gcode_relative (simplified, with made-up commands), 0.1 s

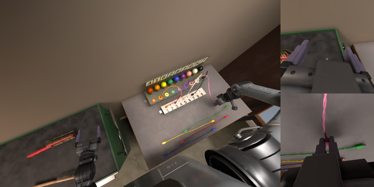R 146 -721 47, -10 -1 -99, 4 -100 1, 13. L 351 246 250, 91 -12 -40, -21 -96 -18, 94. Base. Head -25 68. Camera 211 -24 888, 33 -16 -93, -42 -91 0

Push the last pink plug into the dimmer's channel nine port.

T1 G91 G1 X2.9 Y2.9 Z6.6 A0.4 B-4.0 C0.0 S0.0
